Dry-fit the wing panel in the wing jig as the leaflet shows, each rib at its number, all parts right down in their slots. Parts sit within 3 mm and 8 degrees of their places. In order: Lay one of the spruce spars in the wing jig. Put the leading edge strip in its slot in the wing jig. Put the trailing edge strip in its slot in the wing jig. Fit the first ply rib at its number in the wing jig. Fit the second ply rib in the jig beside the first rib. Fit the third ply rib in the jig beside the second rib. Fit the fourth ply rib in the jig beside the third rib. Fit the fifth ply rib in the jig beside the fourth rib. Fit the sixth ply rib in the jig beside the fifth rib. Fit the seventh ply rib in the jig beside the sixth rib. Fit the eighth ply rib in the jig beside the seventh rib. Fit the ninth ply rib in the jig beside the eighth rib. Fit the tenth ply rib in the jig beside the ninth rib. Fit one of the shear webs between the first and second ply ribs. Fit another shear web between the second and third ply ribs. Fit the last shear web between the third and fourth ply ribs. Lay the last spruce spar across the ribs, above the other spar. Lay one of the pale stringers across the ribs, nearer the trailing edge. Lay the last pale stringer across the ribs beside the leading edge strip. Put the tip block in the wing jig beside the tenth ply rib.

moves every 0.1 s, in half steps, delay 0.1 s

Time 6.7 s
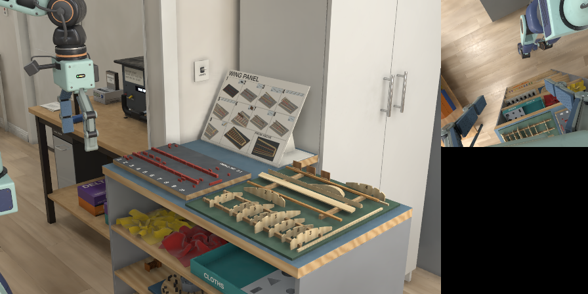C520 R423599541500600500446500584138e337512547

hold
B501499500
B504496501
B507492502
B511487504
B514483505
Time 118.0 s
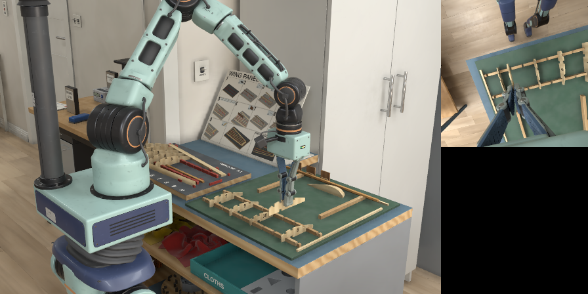C520 R543652583500600501434500575002e477529604

hold
R494488508e486498507
R486476520
R469474545
R450482567
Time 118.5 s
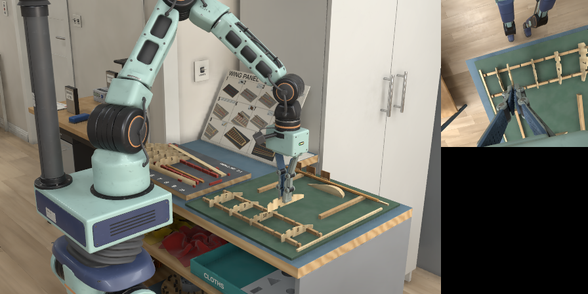C520 R539648589500600501434499575002e470526604

R441490581e429486516
R438494584e432494520
R440498585
R440500585
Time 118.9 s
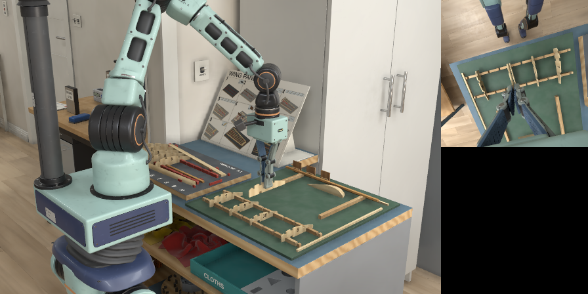C520 R527647605501600500434500575002e455524608

R438500584
R436500588e441504513
R440500585500500500500
R439502587
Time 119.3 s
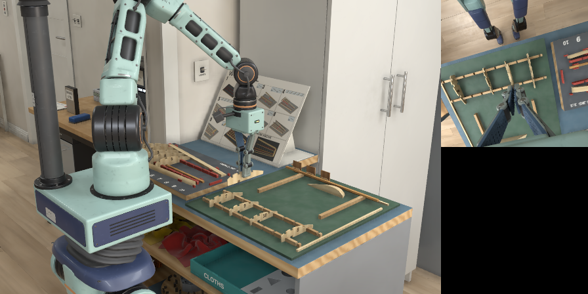C520 R513647624500600500434500575002e442525611

R437502586
R438500584e454514514
R440500585e456518515
R439500587e458520516
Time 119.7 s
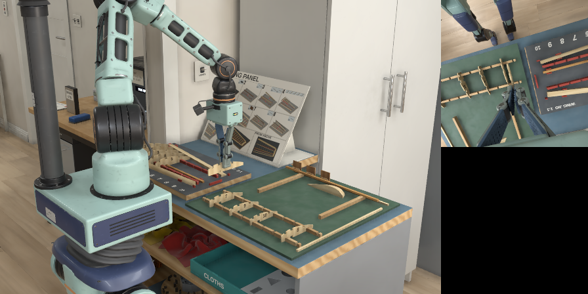C520 R499647642500600500434501575002e431528614

R437500586e460520515
R437500586502498501500e464522517
R440500585e468524516
R439500587e470528517
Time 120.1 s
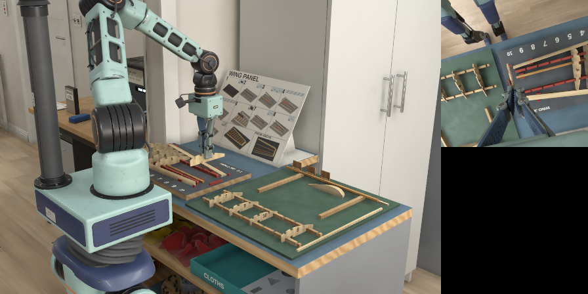C520 R484647664500600500434500575002e423534618

R439502587e471532520
R438504584e475534522
R438512584e480536526
R442522579e483542528
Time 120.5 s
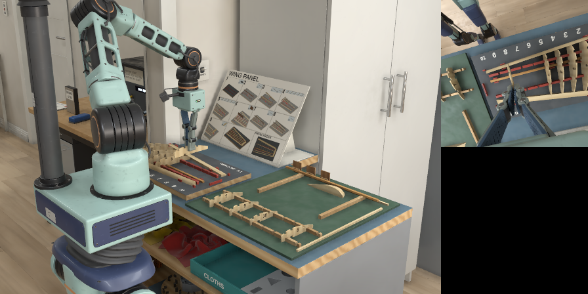C520 R471647680500600500434500575002e417542623

R461540557e490540526
R481556529e496534523
R495548511e500522515
R499532502e500512509
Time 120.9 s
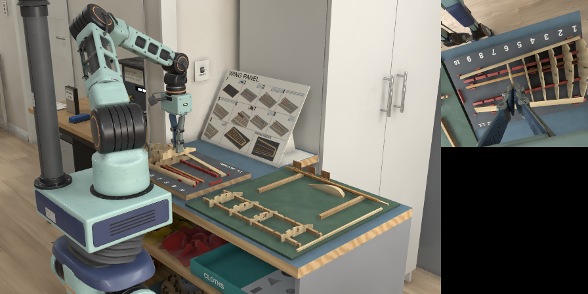C520 R464658691500600500434500575002e415550628

R501514498e501504503
hold
hold
hold
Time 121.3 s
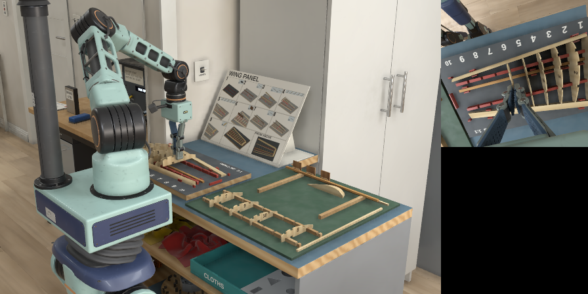C520 R464660691500600500434500575002e416551629

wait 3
R500508500
R500518500
R500520500
R500516500
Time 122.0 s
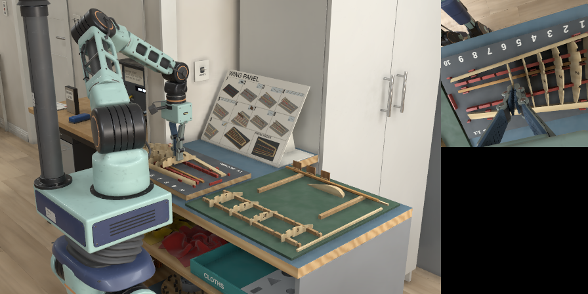C520 R464663691500600500434500575002e416552630

R500514500
R500512500
hold
hold
